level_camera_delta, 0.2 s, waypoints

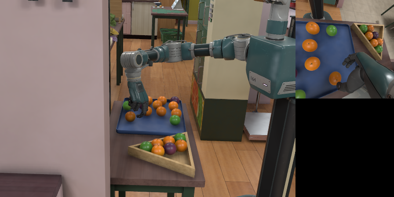R -34 580 1317, -29 90 32, 63 43 -65, 54, tips 15 12 125, 24 81 125, 6 81 126, -10 40 66, -22 39 59. Camera 1419, 1 37 93, 100 -3 0

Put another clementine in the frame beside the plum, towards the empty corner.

R494503506500499500499t500500500i500499500m500500500r500499499l501500499
